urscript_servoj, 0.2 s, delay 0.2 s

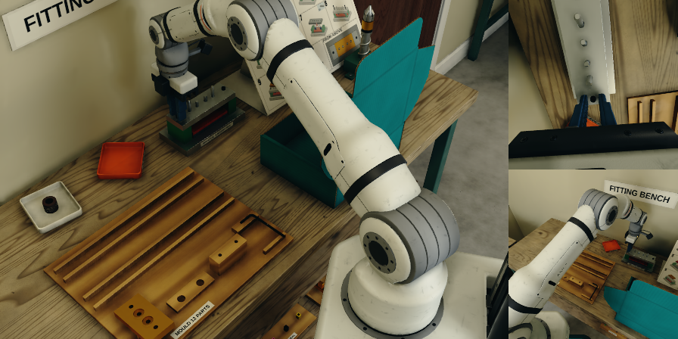R joints 41 60 64 0 55 82, 582 -456 945, 0 0 -100, -84 55 0, 18. Torso joints 611. Base. Camera 137 646 1913, 17 -69 -70, -97 -23 0
servoj([0.7177, 1.0498, 1.1229, 0.0018, 0.9654, 1.4287])
rq_move(214)
set_torso([0.611])
set_base([0.000, 0.000, 0.0000])

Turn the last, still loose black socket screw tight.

servoj([0.7179, 1.0452, 1.1323, 0.0003, 0.9545, 0.5566])
set_base([0.000, 0.000, -0.0005])
